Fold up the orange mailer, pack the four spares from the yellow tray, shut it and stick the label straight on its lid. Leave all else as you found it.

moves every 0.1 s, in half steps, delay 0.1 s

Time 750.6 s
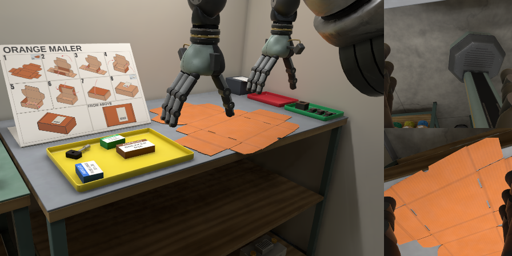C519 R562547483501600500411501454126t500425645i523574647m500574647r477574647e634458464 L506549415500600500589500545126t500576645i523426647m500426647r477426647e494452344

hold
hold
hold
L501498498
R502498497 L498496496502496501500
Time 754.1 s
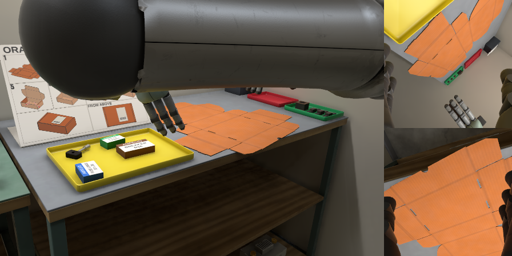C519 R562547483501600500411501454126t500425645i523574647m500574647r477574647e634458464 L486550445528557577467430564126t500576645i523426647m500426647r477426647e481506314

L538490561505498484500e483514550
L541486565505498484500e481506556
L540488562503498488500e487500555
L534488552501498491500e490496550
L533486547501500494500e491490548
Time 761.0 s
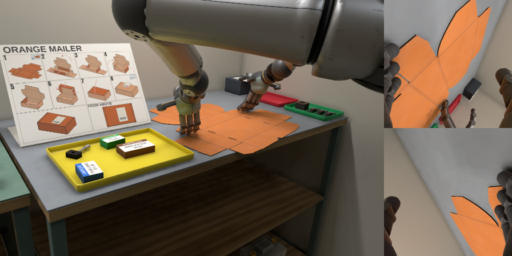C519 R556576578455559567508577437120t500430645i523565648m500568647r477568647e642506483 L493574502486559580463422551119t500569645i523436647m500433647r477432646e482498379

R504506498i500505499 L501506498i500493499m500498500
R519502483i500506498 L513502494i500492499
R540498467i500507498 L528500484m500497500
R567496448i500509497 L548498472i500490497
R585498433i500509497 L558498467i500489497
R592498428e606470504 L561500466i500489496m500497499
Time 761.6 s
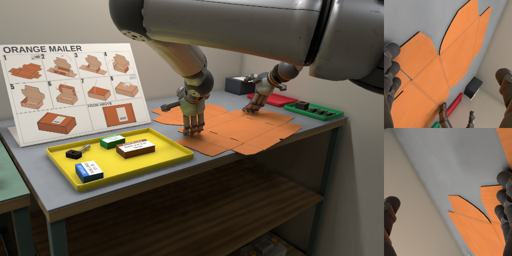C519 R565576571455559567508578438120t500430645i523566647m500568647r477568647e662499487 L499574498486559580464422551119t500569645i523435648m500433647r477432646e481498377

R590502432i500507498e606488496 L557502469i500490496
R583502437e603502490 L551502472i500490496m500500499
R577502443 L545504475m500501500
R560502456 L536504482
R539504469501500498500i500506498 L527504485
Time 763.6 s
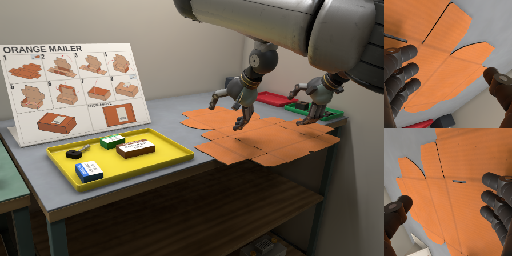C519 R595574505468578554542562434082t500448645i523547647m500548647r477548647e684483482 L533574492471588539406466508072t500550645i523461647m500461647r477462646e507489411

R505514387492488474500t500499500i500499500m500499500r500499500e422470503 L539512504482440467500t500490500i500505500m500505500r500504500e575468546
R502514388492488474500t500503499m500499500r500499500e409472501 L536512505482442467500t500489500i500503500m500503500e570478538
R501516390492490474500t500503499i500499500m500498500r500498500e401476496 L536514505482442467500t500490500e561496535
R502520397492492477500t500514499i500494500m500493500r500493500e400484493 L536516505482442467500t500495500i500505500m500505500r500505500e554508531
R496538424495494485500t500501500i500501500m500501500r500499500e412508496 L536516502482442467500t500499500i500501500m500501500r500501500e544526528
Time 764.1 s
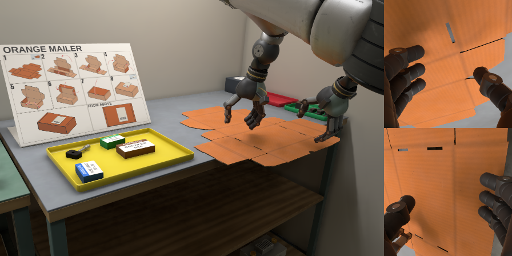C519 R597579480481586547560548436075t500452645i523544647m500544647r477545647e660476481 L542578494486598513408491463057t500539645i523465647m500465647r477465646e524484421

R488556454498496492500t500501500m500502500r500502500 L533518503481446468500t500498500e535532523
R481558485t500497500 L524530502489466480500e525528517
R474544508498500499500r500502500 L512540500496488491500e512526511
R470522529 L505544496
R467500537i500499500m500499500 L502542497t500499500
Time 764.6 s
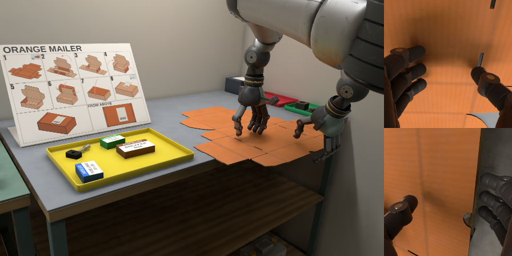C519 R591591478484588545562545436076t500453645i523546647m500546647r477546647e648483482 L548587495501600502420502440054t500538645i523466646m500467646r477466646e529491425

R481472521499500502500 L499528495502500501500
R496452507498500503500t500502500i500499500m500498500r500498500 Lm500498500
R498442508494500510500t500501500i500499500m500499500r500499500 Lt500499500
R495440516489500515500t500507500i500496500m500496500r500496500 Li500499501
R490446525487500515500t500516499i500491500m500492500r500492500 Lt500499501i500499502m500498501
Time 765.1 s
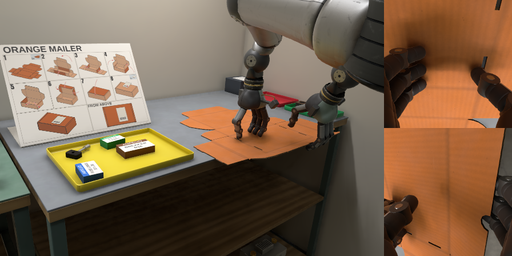C519 R589580481477588541559546434074t500454645i523549647m500546647r477545647e660479482 L548587495501600503420502440054t500537644i523466646m500466646r477466646e529492426

R484454532487500515500t500518498i500489500m500490500r500491500 Lt500498501i500498502
R474466541487498515500t500522496i500487500m500486499r500487499
R468478548487498515500t500515497 L499528495
R465496549490500513500t500517496i500484498m500482498r500482498e520516502 Li500498502m500498501
R464508546493500508500t500490503i500495500m500495500r500495500 Lt500498501
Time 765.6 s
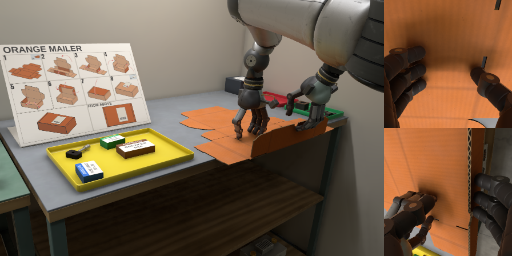C519 R582573491465589530553545429040t500478642i523537647m500536646r477535646e674481483 L548587495501600503421502439054t500537645i523466646m500466646r477465646e529492426

R469516538t500486503i500496500m500497500 Lm500497501
R477518528
R488514514 Lt500498501i500498502m500497501
R496506502i500495500m500501500
R508494486502500501500i500494500r500501500
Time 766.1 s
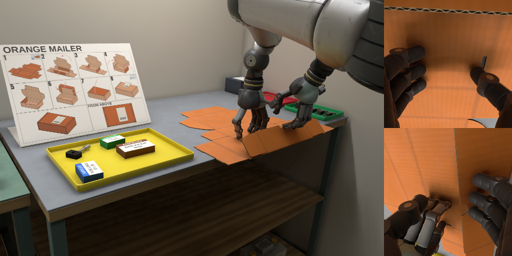C519 R578576497464589529553545428050t500465645i523537647m500533646r477533647e671483484 L548587495501600503421502439054t500537645i523465646m500465646r477465646e529492426

R520484470503500499500i500493500 Li500498502
R528486459505500496500 Lm500497501
R530494455507500492500i500495499
R527506453509500489500 Li500497502
R525514457510500487500e461482496
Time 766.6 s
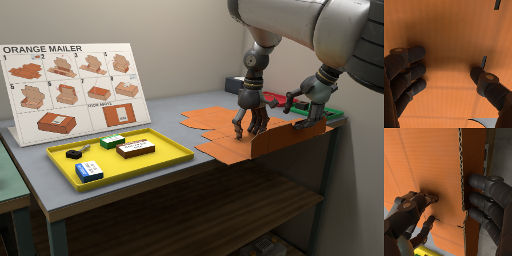C519 R586574485470589534555546431052t500465645i523531646m500534646r477534647e672480483 L548587495501600502421502439054t500537645i523465646m500465647r477465646e529492426

R516510472i500499500 Lm500496501
R503504490502500497500i500502500
R501502498i500503500
hold
hold
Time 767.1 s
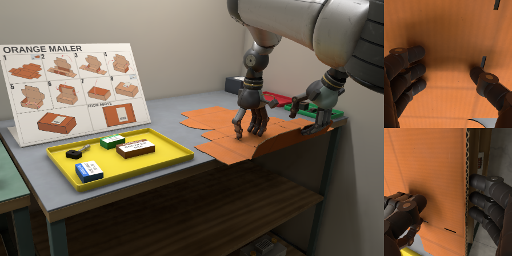C519 R588575483472589536557546431052t500465645i523533646m500534646r477534647e668478482 L548587495501600502421502439054t500536645i523465647m500465647r477465646e529492425

hold
R499500502
hold
R497502501
hold
R499500502 Lt500499500
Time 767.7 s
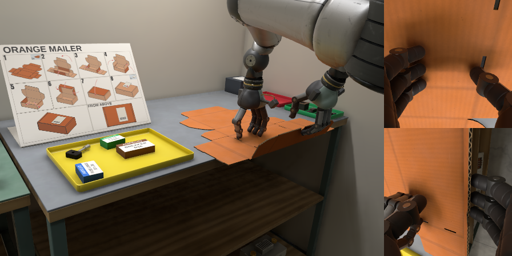C519 R587575483472589536557546431052t500465645i523534646m500534646r477534647e668478482 L548587495501600502421502439054t500536645i523465647m500465647r477465646e529492425

hold
R501508498491500495500t500499500i500501500m500501500r500501500 L500506496t500503500i500494502m500493500r500496500
R506524497478500485500 L500468496t500506500i500491502m500490500r500494500
R509534496473500480500 L486438501507498500500i500490501
R510534490473498480500 L460428505518488492500i500497499m500499500
R508536486476498482500 L433448508530480485500t500503500m500501500r500498500e402480441
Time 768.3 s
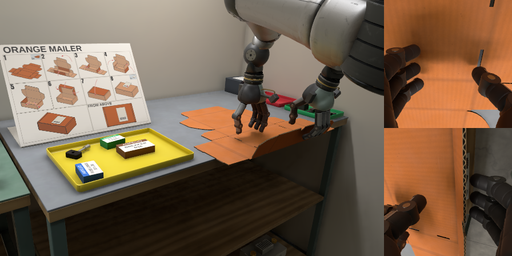C519 R589581484483596522561528426053t500464645i523534646m500534646r477534647e666481483 L546579496502600506422505438067t500541645i523457648m500457647r477460646e522486421

R505540487482500487500 L413470515539476481500t500505500i500499499m500499500r500496501
R502534492491500492500 L401482519544472477500r500496500
R502516497498500496500 L403486520544472477500
R502508497 L405484521544472477500t500503500m500498500r500497500
R504510498 L409484521545472475500t500505500i500496500m500496500r500495500
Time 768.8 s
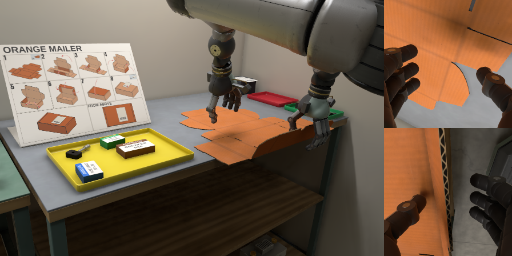C519 R590589481492599511563514424053t500464645i523534646m500535646r477534647e662485484 L518571502514586548446548430072t500545645i523456647m500456647r477456647e492493396

R503514499 L411488522545472475500r500496500e441552418
R500516500 L414494524544472477500e456556428
R500514500 L436510527537476473500e475566455
L464536530524486466500
Rt500499501 L494540538515494470500
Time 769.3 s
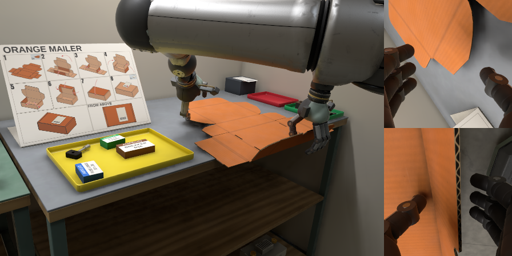C519 R590592481491599511563514424053t500464644i523534646m500535646r477534647e662487485 L499570508517562577475578442079t500549645i523452647m500453647r477452647e482509380

R503502499 L518524549507498483500
Rt500498501 L530508556
L533500558
L526500543
Rt500498500
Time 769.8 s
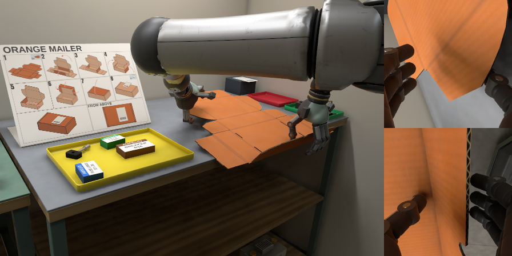C519 R590592481491599511563514424053t500464645i523534646m500535646r477534647e662487485 L503575523522556580485583446080t500550645i523452647m500453647r477452647e489514392

hold
Rt500497500 L499498497
hold
L503498499
hold
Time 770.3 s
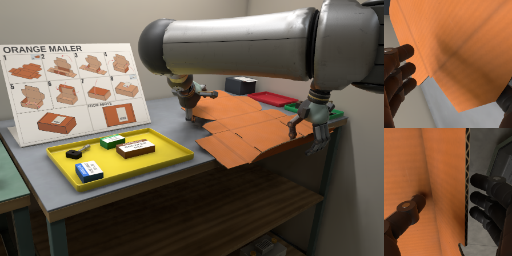C519 R590592481491599511563514424054t500463645i523534646m500535646r477534647e662487485 L503575524522556580485583446080t500550645i523452647m500453647r477452647e489514393

hold
L502498497
hold
hold
hold
R503482499t500499501
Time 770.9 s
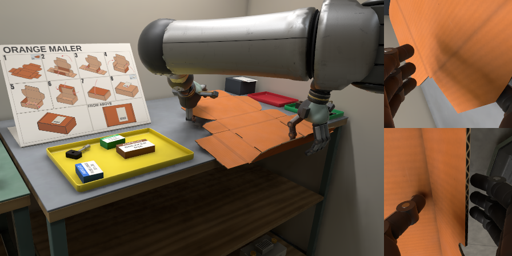C519 R591592481491599511563514424054t500463645i523534646m500535646r477534647e662487485 L504575524522556580485583446080t500550645i523452647m500453647r477452647e489514393

R504458498t500499500e506472494
R501428498t500501500e513454489
R498406499t500502500i500499501m500498500r500498500e513448485
R495400504502500501500t500505500i500495501m500495500r500495500e514448483
R488408514504498505500t500508500i500492500m500492500r500491500e512456484
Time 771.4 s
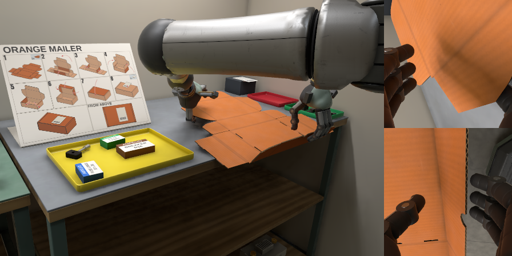C519 R590575482491599511563515424054t500463645i523534646m500534646r477534647e666475481 L504575524522556580485583446080t500550645i523452647m500453647r477452647e489514393

R468446539514492512500t500511500i500489500m500489500r500489500e508480493
R450482566524486523500t500512500i500488500m500488500r500488500e506506501 L503498499
R445502575531484527500t500512500i500493500m500494500r500495500
R448510569531484527500t500506500i500495500m500495500r500495500
R465534544520490518500i500499500m500499500r500499500
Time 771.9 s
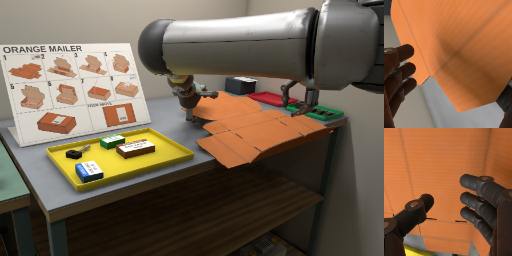C519 R577566498470591529566542437026t500477645i523521647m500521647r477521647e669476481 L504575524522556580485583446080t500550645i523452647m500453647r477452647e489514393

R482560524508496509500t500505498i500496499m500496499r500496499
R492576509t500502500i500498500m500499500r500499500
R499582502502500501500t500503499m500499500r500499500e483546513 L502498497502504501500
R503572499t500508498i500497499m500497499r500497499 L509490492505518512500
R502550497t500501500i500499500m500500501r500500501 L518480485510534522500t500499500
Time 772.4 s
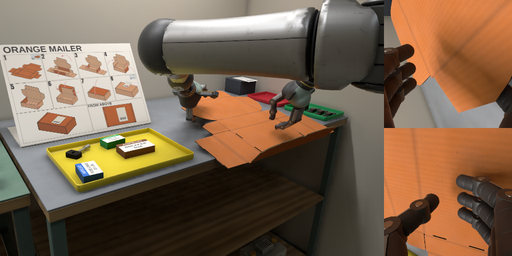C519 R574586502466589531565546440020t500481644i523518646m500519646r477519646e665487485 L504575523525556579478583448080t500550645i523452647m500453647r477452647e489513392

R502526497t500504499i500497500m500498500r500497500 L523470481518540524500
R501514498t500497501i500503502m500502502r500502502 L522466478524540523500t500498500i500500499m500501500r500501500e491482483
Ri500506502m500504502r500504502 L518466473531538518500t500497500
Ri500508503m500506503r500506502 L517462471536538514500t500493500i500502500m500503500r500503500
Ri500509503m500507503r500507503 L516464468540536511500t500487500i500505500m500505500r500506500
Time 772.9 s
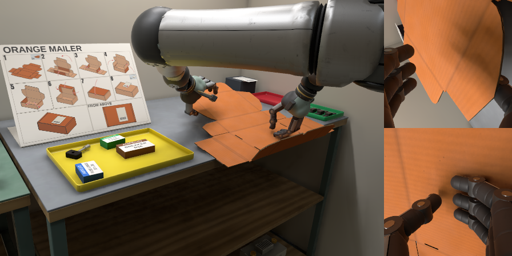C519 R574587501466588532565547440014t500482644i523512644m500513645r477514645e665489485 L510566518541545580449584478078t500549645i523453646m500453647r477453647e485511386

Ri500510504m500508504r500508503 L519464467541534510500t500486499i500506500m500506500r500507500
Ri500511504m500509504r500509503 L523468467539532513500t500484499i500507500m500507500r500507500
Ri500512504m500509504 L529468466537534517500t500503500i500501500m500501500r500500501
Ri500512504m500510504r500509503 L533468463534536522500t500506500m500499500r500498500
Ri500513504m500510504r500510503 L534470464529536526500t500506500i500501500m500500499r500499500
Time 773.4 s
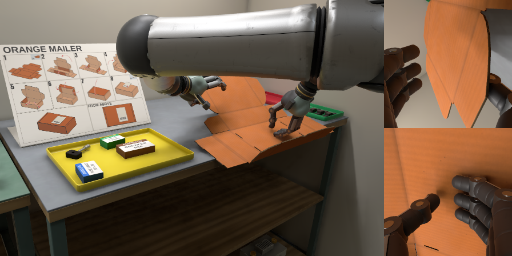C519 R574587501466588532565547440017t500481645i523515645m500515645r477516645e665489485 L517556507563524574437571530067t500543645i523458647m500459647r477458647e482513379

Ri500513504m500510504 L537472464528536528500t500503500i500501500m500499500
Ri500513504m500511504r500510503 L537478459531534527500i500502500m500501500
Ri500514504r500510503 L541482457534528529500t500496500m500501500r500501500e493470492
L547486455535522532500t500488500i500504500m500505500r500504500e492464486
Ri500514504m500511504r500510503 L548488454529518538500t500479498i500508499m500509499r500509499e493454480
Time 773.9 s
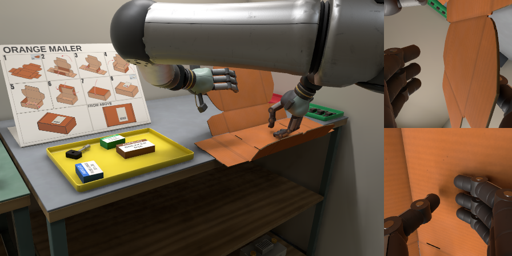C519 R574587502466588532565547440019t500481645i523517646m500517646r477518646e665489485 L528551496574524562434537565069t500547645i523460647m500460647r477459647e481504376

L546494453522516543500t500477497i500509499m500510499r500510499e497442482
Rr500509503 L541498452514514547500t500479496i500508499m500509499r500509499e501434482
Ri500513503 L541502450508514551500t500501501i500500501m500500501r500500501e500446479
Rr500508503 L545508443504512549500t500508502i500497501m500496501r500497501e497466473
Rm500509503 L546512441506506542500t500509503i500499501m500498501r500498501e498472476
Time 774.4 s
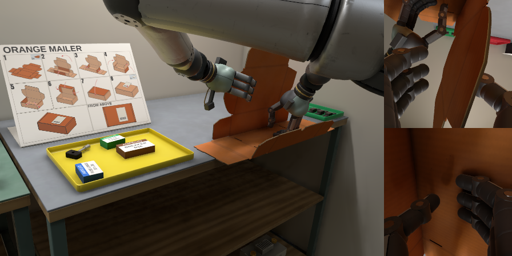C519 R574587502465588532565547440020t500481645i523518647m500519647r477519647e665489485 L539551484568546558435502576044t500530644i523468646m500468646r477468646e480490369

L541518445507504532500t500507501i500499500m500498500r500499500e497484477
L528516463507502516500t500504501i500499500m500498500r500499500e498496487
L494498510495500497500t500503500i500498500
Ri500511502 L458480557483496481500t500501500
Rr500507502 L443480578476490470500t500500499r500499500
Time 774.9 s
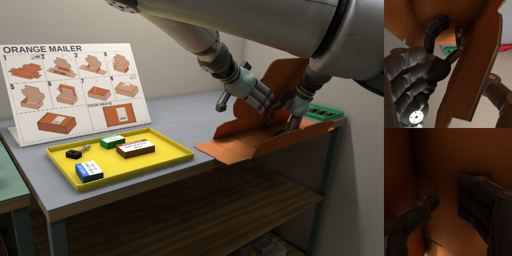C519 R574587502465588532565547441020t500481645i523519647m500519647r477519647e665489485 L544553478561555557436491577058t500541646i523465647m500465647r477465647e480488369

Rm500508502 L443488578474482462500t500498499
L444496569470474460500
L442504561466468462500t500497500
L441510554464464466500t500497500
L441518549462460469500t500497500
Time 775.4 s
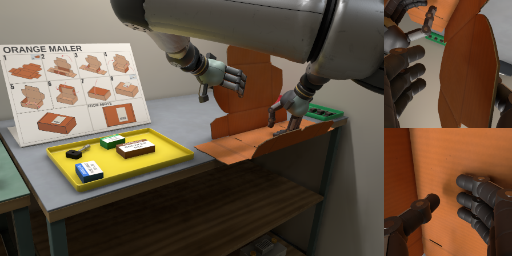C519 R574587502465588532565547440020t500481645i523519647m500518647r477518647e665489485 L527552497567547557426536557057t500540645i523465647m500465647r477465647e482498379

L447524543463456476500t500497500e512518528
Ri500510502 L452526535464454482500i500501500m500501500r500501500e508504518
L448524518470458485500t500497500i500502500m500502500r500502500
Rr500507502 L443524499476466489500t500498500
L445524487483478493500t500497500
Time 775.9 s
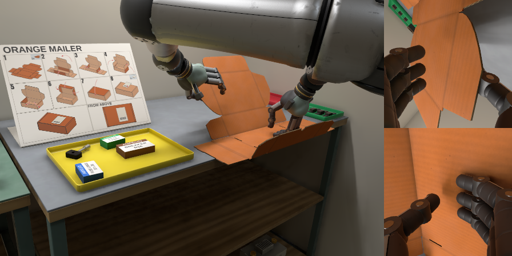C519 R574587502465588532565547440020t500481645i523518647m500518647r477518647e665489485 L511558505554553565424564511054t500536645i523465647m500465647r477466647e483501382

Rm500508502 L458526480489494498500t500498500i500502500m500502500r500502500
L479530476496522511500t500497500
L495534472500546521500t500494498i500504499m500504499r500504499
L507532472502558524500t500499500i500501500m500501500r500501500
L511534469502558524500t500495499i500503500m500503500r500503500
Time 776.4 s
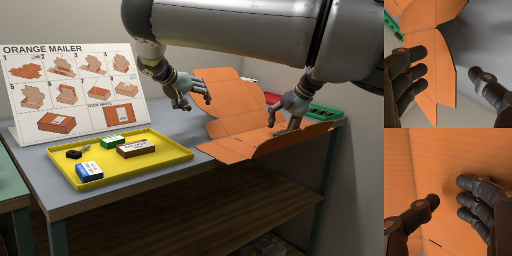C519 R574587502465588532565547440019t500481645i523518647m500518647r477518647e665489485 L504567499559562552421558520046t500532645i523468646m500468646r477469646e487499389

Rm500509502 L511534469504558525500t500500501i500501500m500501500r500501500
L512536468503560527500t500498500
L511536469503560527500t500492498i500504499m500504499r500504499
Ri500510503 L513536470502558524500t500498500i500503500m500503500r500503500
L514536469502558524500t500497500i500501500m500501500r500502500e557500558
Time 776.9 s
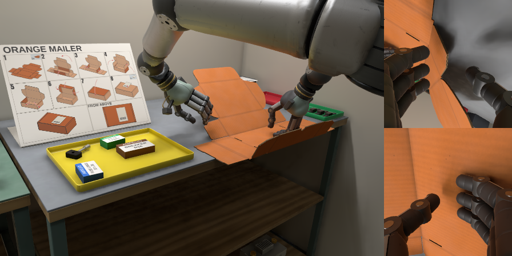C519 R574587502465588532565547440020t500481645i523518646m500518647r477518647e665489485 L507578490562576519433538564040t500528644i523471646m500471646r477471646e498494404

Ri500509503 L513534470502554524500t500494499i500504500m500504500r500504500e554504554
L509520480501534514500t500501500i500499500m500499500r500499500
Lt500502501i500501501m500501501r500500501
Lr500499500
hold
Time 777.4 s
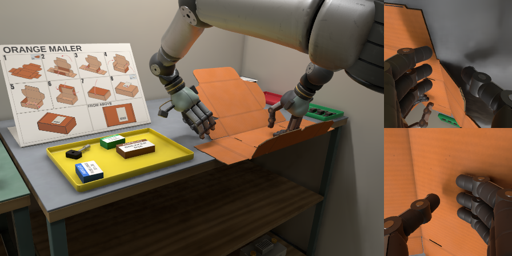C519 R574587502465588532565547440020t500481645i523518647m500518647r477518647e665489485 L509584484555584501452530583037t500527644i523473647m500472647r477473647e505493411

hold
hold
L503502499
L502504501
L500502500
Rm500509501
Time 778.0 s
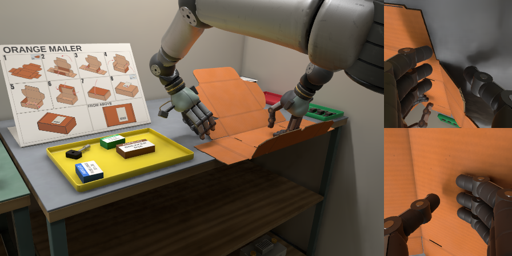C519 R574587502465588532565547440020t500481645i523518647m500518647r477518647e665489485 L509584485555584501452530582038t500529645i523473647m500473647r477473646e505494411

hold
hold
Rm500508502 L522500517t500499500i500501500m500501500
L542500536499500502500t500495499i500503499m500503499r500502500
Rm500507502 L547496534492490507500t500498500r500501501
R505516496 L537488519484474512500t500495500i500505500m500505500r500504501
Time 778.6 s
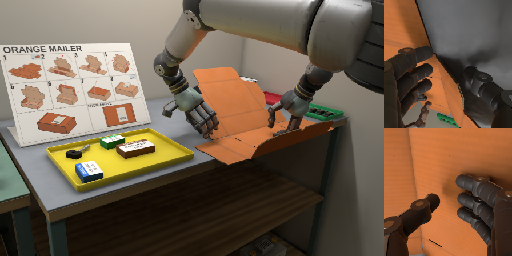C519 R574587502465588532565547440021t500481645i523518647m500519646r477518647e665489485 L515584490554584501451530582035t500527645i523475647m500474647r477473646e510495415

Ri500509502 L528482504477456517500t500495500i500505500m500505500r500505500
Rm500506503r500508502 L523480492467440520500t500495500r500506500
L524478491466432522500t500495500i500505500m500505500r500506500
L529478494467430525500t500501500i500505500m500505500r500506500
Rm500506503 L530480496469428526500i500505500m500505500r500506500
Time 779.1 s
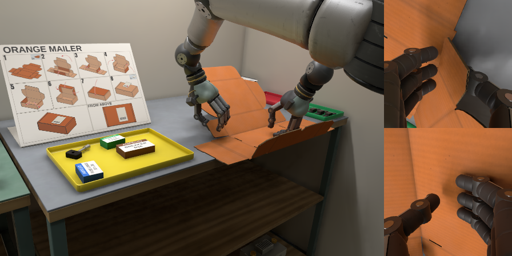C519 R574587502465588532565547440020t500481645i523518647m500519646r477518647e665489485 L522580490539592500414536537024t500522645i523481647m500481647r477480647e513488416

L534482501472426525500t500497499i500501499m500500499r500501499
L534486506475424527500t500489497i500503499m500503499r500503499
L534490508477420528500t500480493i500506497m500506497r500507497
L537494512480420530500t500476490i500509497m500510497r500510496
L533496515486426529500t500483493i500507498m500507498r500507497e576510537
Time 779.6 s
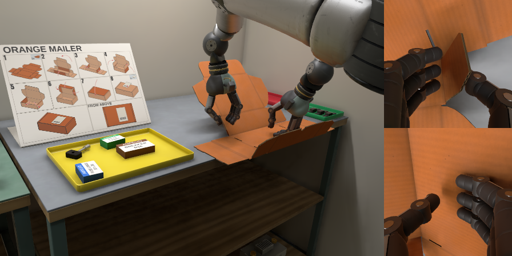C519 R574587502465588532565547440020t500481645i523518647m500518646r477518647e665489485 L531576492514599495411510455005t500511641i523488644m500488644r477489644e525487423

L522498510492454518500t500489495i500506498m500506498r500506498e553508524
Ri500509503 Lt500491496i500506498m500505498r500505499e525502510
L498500499500498500500
Lt500489495i500508498m500507498r500506498
Lr500507498
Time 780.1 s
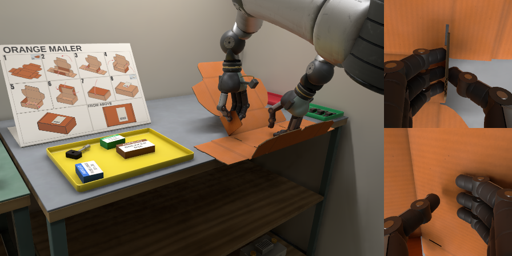C519 R574587502465588532565547440020t500481645i523518647m500518647r477518647e665489485 L533576494508599493422501437000t500507640i523490644m500490644r477491644e531487425

L502500497
L506502490t500488495m500507498r500507498
L511504481502500501500t500487494i500508497
L518510473506500506500m500507498r500507498
L522516466509500508500i500509496m500508497
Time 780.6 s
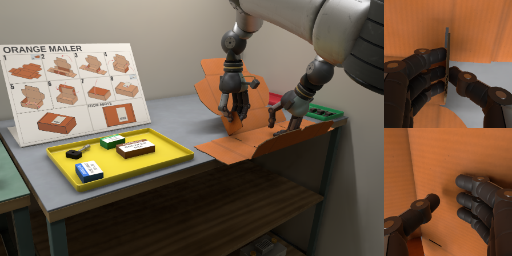C519 R574587502465588532565547440020t500481645i523518647m500518647r477518647e665489485 L535576492506600495422502437000t500506641i523490645m500491645r477491644e525485422

Ri500509502 L522520466509500508500
L520526470509500508500i500510496m500509497r500508497
Rr500509502 L518534476508500507500
L514540480505500503500
L507544488500500500500
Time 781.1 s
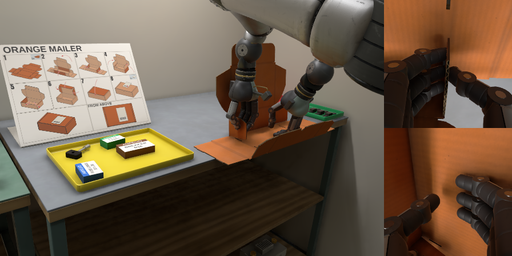C519 R574587502465588532565547440020t500481645i523518647m500518647r477518647e665489485 L540581485498600505422502437000t500506641i523491645m500491645r477492644e516486417

R504510498t500498500i500511502m500508503r500511502 L501548494493500496500
R504484500t500496500i500513502m500511502r500513501 L500556496491502495500
R511458509498506499500i500513502m500511502 L500550496493502496500
R535458532497522505500i500506500m500505500r500505500 L501534494
R564478553493538508500t500497500i500497498m500498498r500496499e550494497 L501524494497500501500
